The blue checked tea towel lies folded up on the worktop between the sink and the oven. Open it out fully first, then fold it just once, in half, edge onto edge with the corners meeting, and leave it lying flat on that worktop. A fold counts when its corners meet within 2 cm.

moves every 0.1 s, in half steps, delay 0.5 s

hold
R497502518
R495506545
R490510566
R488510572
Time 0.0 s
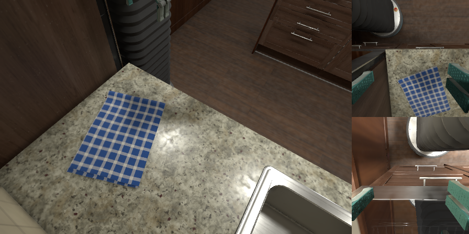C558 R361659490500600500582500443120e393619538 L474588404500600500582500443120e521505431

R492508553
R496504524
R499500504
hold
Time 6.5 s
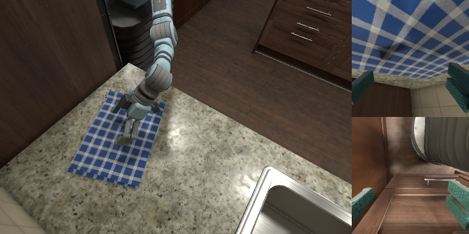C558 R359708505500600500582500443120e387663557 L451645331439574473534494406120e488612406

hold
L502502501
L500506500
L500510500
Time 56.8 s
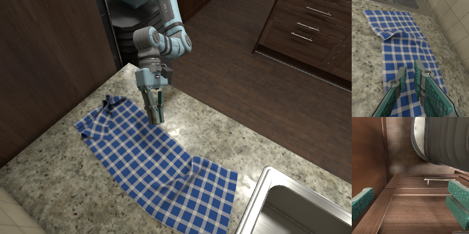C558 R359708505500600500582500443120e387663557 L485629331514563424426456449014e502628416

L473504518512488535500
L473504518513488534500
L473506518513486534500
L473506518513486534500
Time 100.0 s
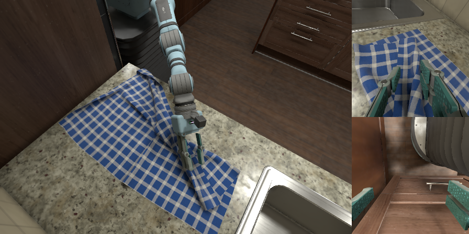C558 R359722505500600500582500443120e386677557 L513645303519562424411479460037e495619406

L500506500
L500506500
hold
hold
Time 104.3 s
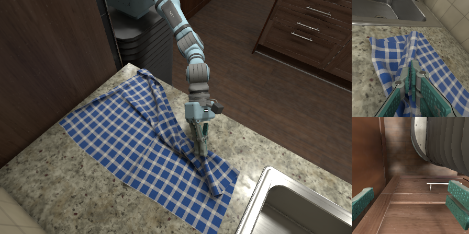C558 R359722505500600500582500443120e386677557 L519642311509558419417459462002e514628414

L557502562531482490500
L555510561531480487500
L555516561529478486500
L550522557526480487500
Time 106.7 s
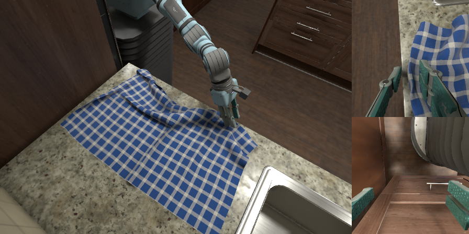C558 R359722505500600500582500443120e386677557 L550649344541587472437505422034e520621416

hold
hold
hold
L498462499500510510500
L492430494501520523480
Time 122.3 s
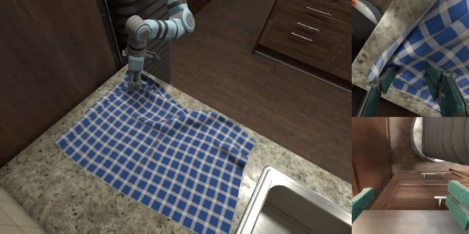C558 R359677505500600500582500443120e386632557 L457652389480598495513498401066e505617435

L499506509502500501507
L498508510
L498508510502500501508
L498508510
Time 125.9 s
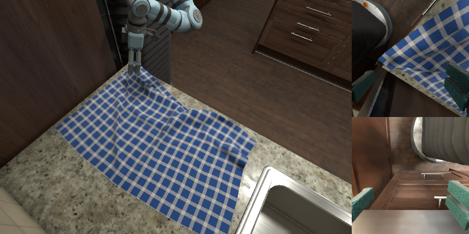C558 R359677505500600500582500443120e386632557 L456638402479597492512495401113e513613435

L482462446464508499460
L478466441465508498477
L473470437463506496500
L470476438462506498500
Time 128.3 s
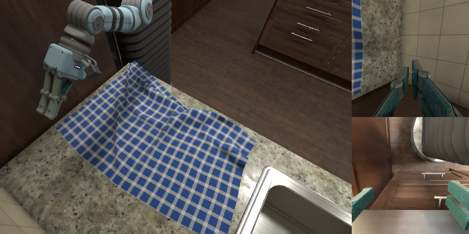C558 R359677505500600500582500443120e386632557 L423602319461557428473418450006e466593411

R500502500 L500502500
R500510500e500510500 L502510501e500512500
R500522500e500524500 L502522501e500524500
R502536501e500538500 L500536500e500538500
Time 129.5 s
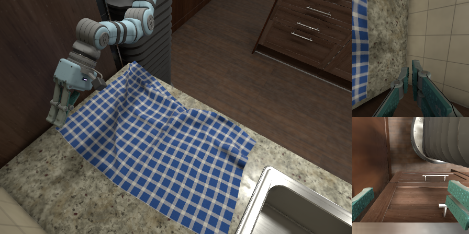C558 R359690505500600500582500443120e387643557 L423615318460556427473417451006e467605412

R500540500e500542500 L502540501e500542500
R500542500e500542500 L500542500e500542500
R500542500e500542500 L500540500e500542500
R500542500e500542500 L500542500e500542500
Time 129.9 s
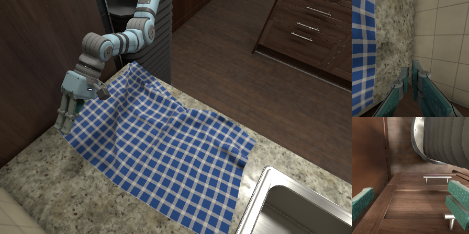C558 R359699505500600500582500443120e387652557 L423624318460556427473417451006e467614412

R500538500e500540500 L500538500e500542500
R500540500e500540500 L500540500e500540500
R500540500e500540500 L500540500e500542500
R500540500e500542500 L500540500e500542500
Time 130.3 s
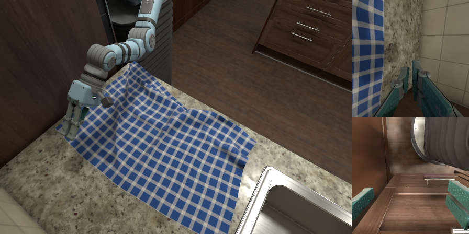C558 R359708505500600500582500443120e387661557 L423633318460556427473417451006e467623412

R500534500e497542500 L500534500e498540499
R500524500e496536499 L500524500e500532497
R500512500e497520500 L502512501e498518499
hold
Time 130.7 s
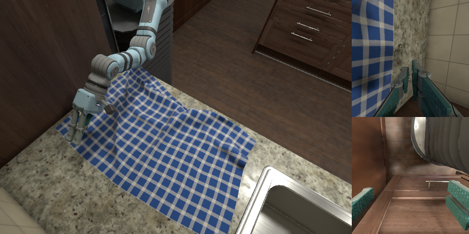C558 R359717505500600500582500443120e387670557 L423641318460556427473417451006e467632412

hold
L499500502
hold
hold
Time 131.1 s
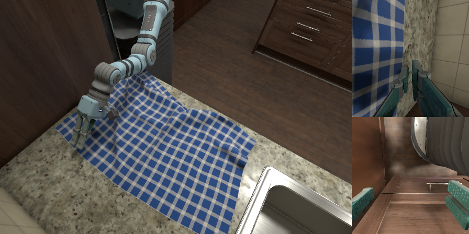C558 R359722505500600500582500443120e386678557 L423647318461556427473417451006e466638411

L500510497
L500522497
L500526497
L500522500
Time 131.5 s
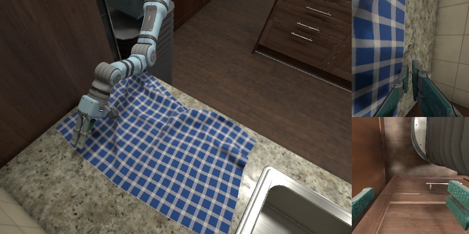C558 R359722505500600500582500443120e386677557 L423647319461556427473417451006e466638412

L500514500
L500508500
hold
hold
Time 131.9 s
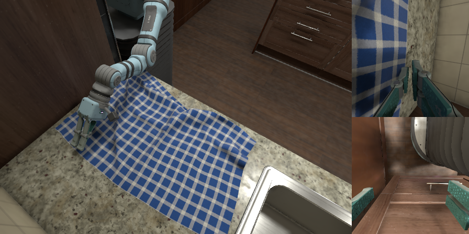C558 R359722505500600500582500443120e386677557 L423650318460556427473417451006e467639412

hold
L499504494499498502500
L498506489496498502500
L496506478495496504500
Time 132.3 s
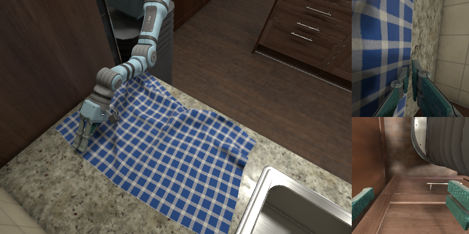C558 R359722505500600500582500443120e386677557 L423652318460556427473417451005e467640412

L496504468492494504500
L496504461492492504500
L496504461489492505500
L496502463489492505500
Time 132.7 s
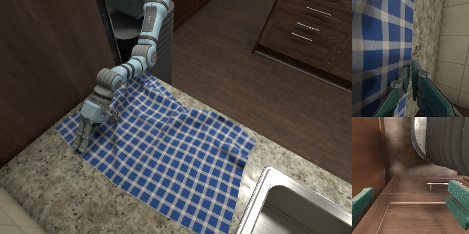C558 R359722505500600500582500443120e386677557 L423652317460555426474416452005e467640412

L496502471493492503500
L497502483496496502500
L499502494497498500500
hold
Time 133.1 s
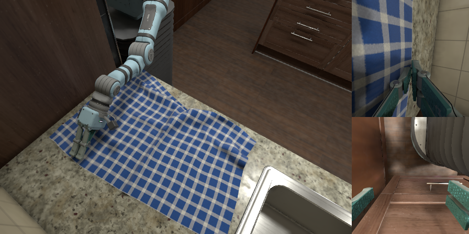C558 R359722505500600500582500443120e386677557 L422653309463548421480412457004e463635411

hold
R500500500
L500500500
L502488501
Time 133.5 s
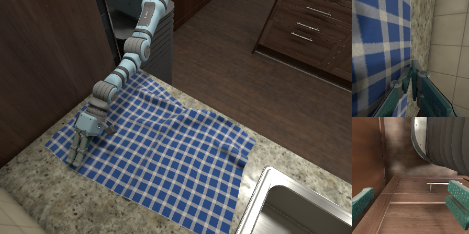C558 R359722505500600500582500443120e386677557 L421653306464545418482411459004e461630409

L503470502501500498500
L508438503505500493500
L515414503509502487530
L545426505511500481500
L580452507510500478500
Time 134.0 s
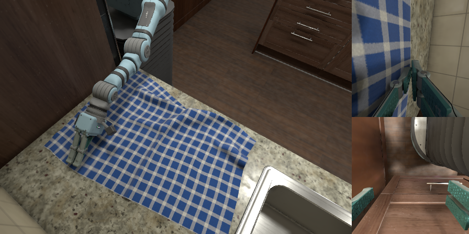C558 R359722505500600500582500443120e386677557 L421652306464545418482411458005e461631410

L600472507512498476500
L603484506514496473500
L606486508514496473500
L604486509513498475500
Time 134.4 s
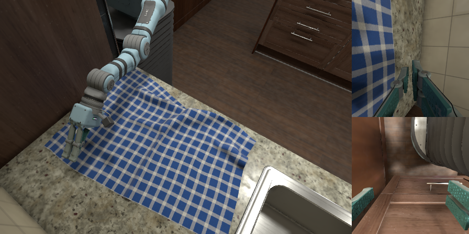C558 R359722505500600500582500443120e386677557 L426638307468552421475415454016e462624407

L602484508513496475500
L604486509512496472500
L599488508510494468500
L596490509510492465500
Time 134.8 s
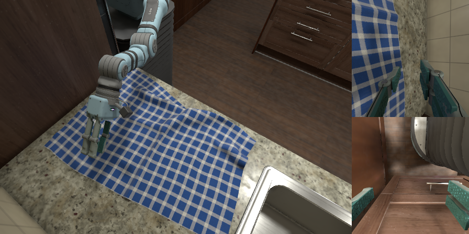C558 R359722505500600500582500443120e386677557 L447633308480564426461425446036e471621405

L598492510507492466500
L600494511505494469500
L604496512505496472500
L606498513506498475500
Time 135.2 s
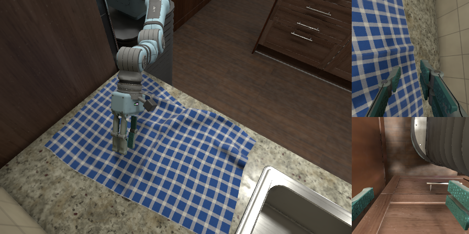C558 R359722505500600500582500443120e386677557 L468630310495572431449439440036e478616404

L606502513506498477500
L607504514505498479500
L606504516504500483500
L603506516501502488500
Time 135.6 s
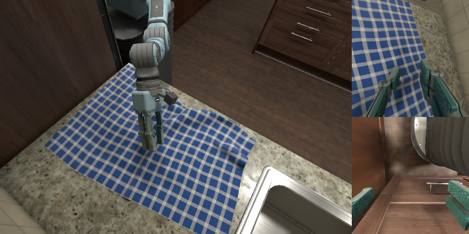C558 R359722505500600500582500443120e386677557 L489629312514574434439454436036e484614403

L603508516500504490500
L603510516498504489500
L605512517496502488500
L602512518496500485500
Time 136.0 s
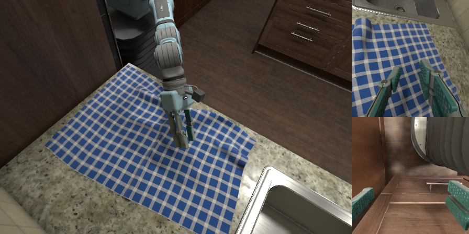C558 R359722505500600500582500443120e386677557 L512630315525573437433465434036e495615405

L601510517497500483500
L596512516500500483500
L589522516503500485500
L574536513505500489500
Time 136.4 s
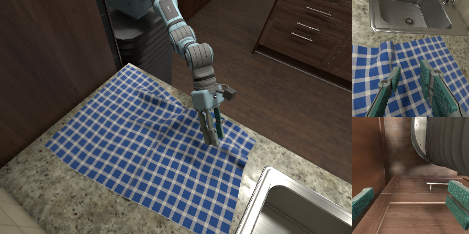C558 R359722505500600500582500443120e386677557 L534632318528570435429470436036e509617410

L544550506508500496500
L513554502509500501500
L498536499
L494514498
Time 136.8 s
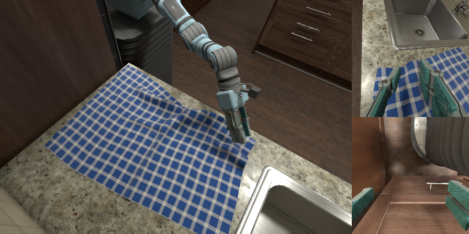C558 R359722505500600500582500443120e386677557 L555635322536567434426478437036e518617414

L497502500
hold
hold
hold
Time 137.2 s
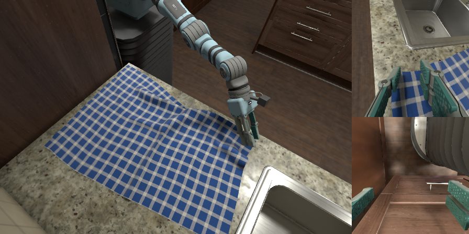C558 R359722505500600500582500443120e386677557 L561645323536569437425481436036e517615413

L497510500499500502500
L496518502
L496522502498500503500
L497522500
L497516500
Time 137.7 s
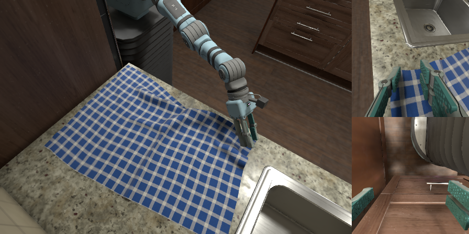C558 R359722505500600500582500443120e386677557 L561645323536569438425482436036e517615413

L497508500
L499506502
hold
hold
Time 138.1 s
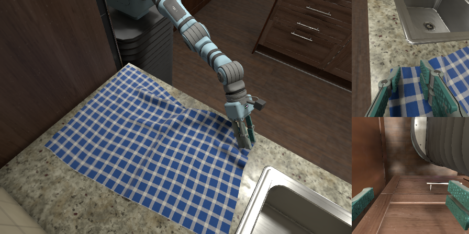C558 R359722505500600500582500443120e386677557 L560650323535569437426480436036e518619415

L501510498
L501514498504500501500
hold
hold
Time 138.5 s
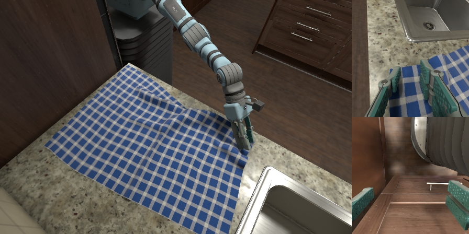C558 R359722505500600500582500443120e386677557 L560650323535569436425480437035e519619415

hold
L500514500502500501494
L498514499500500503500
L500514497501500506490
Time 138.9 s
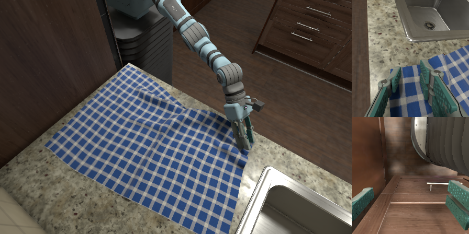C558 R359723505500600500582500443120e386677557 L560650323535569437425480436036e517618414

L501514498500500507500
L502514501497500508490
L502514501496500509500
L504516501495500511493
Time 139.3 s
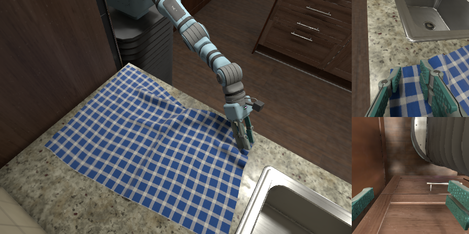C558 R359723505500600500582500443120e386677557 L559650323535569436426479437028e518619415

L503516500494500513500
L504514501492500514493
L504514501491500513493
L504516501493500510500
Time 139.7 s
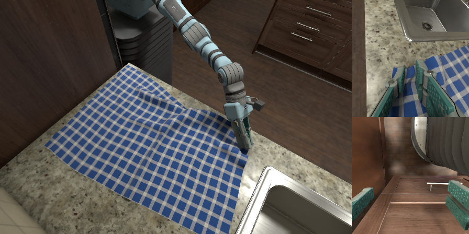C558 R359723505500600500582500443120e386677557 L559650323531568433427472438017e520620416

L503514500
hold
hold
L497494498508498496500
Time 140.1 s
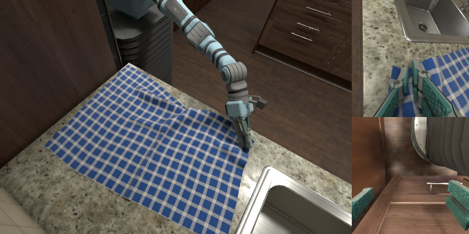C558 R359723505500600500582500443120e386677557 L559651323525565428430460440004e525621420

L491472499511496491500
L486450495510494490500
L481440496507494490495
L473432496506496492500
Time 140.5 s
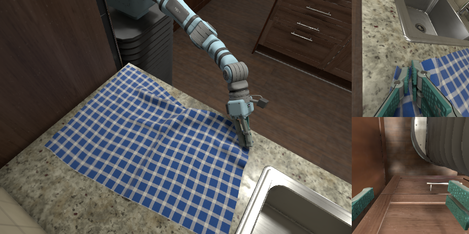C558 R359723505500600500582500443120e386677557 L559651323523564427431457441004e526621421

L470432494
L470432491501498498500
L472438491
L483462493
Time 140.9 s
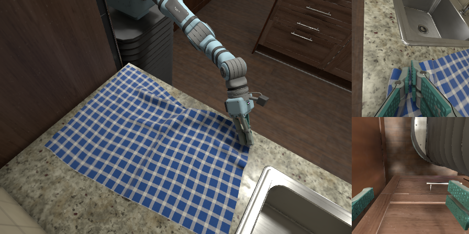C558 R359722505500600500582500443120e386677557 L557642322530567432431466436002e521618417

L494486498
hold
hold
hold
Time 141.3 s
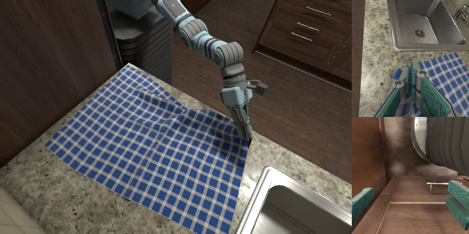C558 R359722505500600500582500443120e386677557 L550628321532568434431468435002e514612411

hold
hold
hold
L500500500
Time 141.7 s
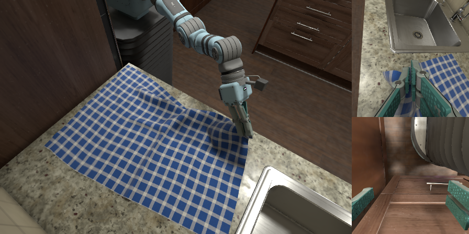C558 R359722505500600500582500443120e386677557 L550626320532567434431468435002e513611411

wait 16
L470508491
L440518480498500499500
L427524476
L428526477
L433530480
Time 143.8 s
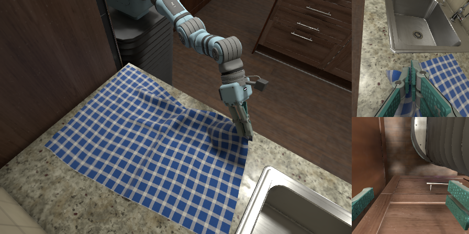C558 R359722505500600500582500443120e386677557 L550626320532567434431468435002e513611411

L441532483
L447536485
L449540486
L448540488
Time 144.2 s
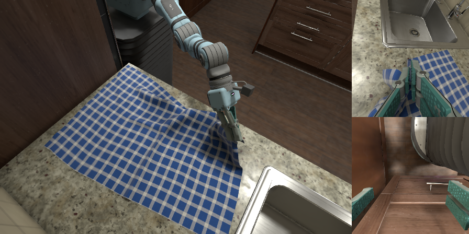C558 R359722505500600500582500443120e386677557 L538630316533567433431468435002e507616409

L449542489
L449540489
L451538490
L470522494
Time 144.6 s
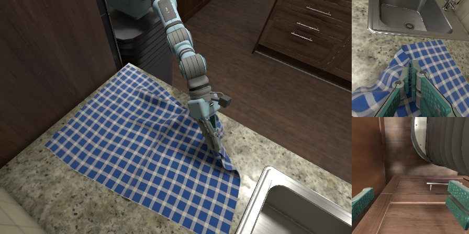C558 R359722505500600500582500443120e386677557 L526637313533567433431468435002e500620407

L490508498
hold
hold
hold
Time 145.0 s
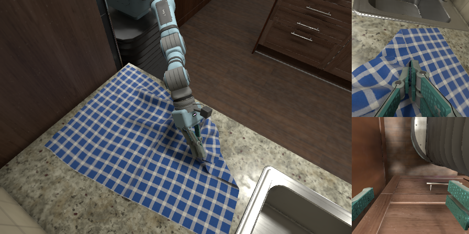C558 R359722505500600500582500443120e386677557 L515646310533567433431468435002e494624406

hold
L500498500500500500528
hold
L499494502
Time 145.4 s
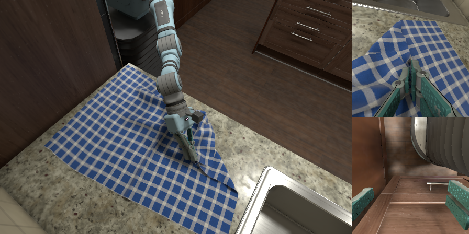C558 R359722505500600500582500443120e386677557 L512648309532567433431468435002e493625406

L497488500500500500521
L497476500
L500468500500502497500
L519472501501510491500
L539482503503520485500
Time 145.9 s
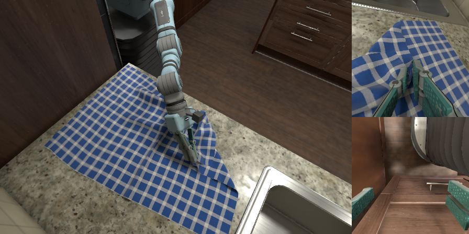C558 R359722505500600500582500443120e386677557 L512648309532567433431468435025e493624406

L549488503504524483500
L549492503504524483500
L542504503502518490500
L532516503502510497500
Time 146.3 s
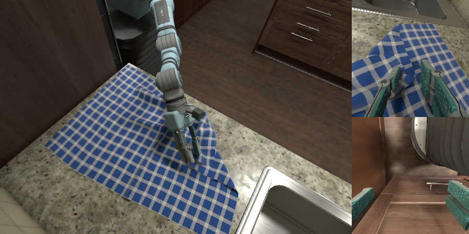C558 R359722505500600500582500443120e386677557 L513642309532566432428470437037e493622406

L518514503
hold
hold
hold
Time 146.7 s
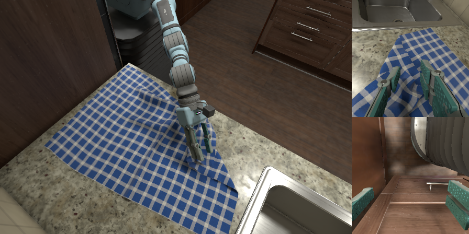C558 R359722505500600500582500443120e386677557 L522641310528565429417480448037e502622408

L497514500
L496528502
L496532502499500502500
L496530502
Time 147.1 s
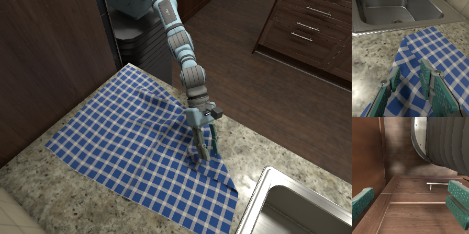C558 R359722505500600500582500443120e386677557 L526643310527565429415481450037e503622408

L496520502
L497510500
L499506502
L500506500502500501500
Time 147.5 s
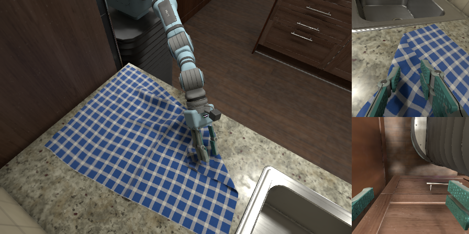C558 R359722505500600500582500443120e386677557 L525648311527565429416480450037e504625409

L500506500
hold
hold
L501508498500502503500
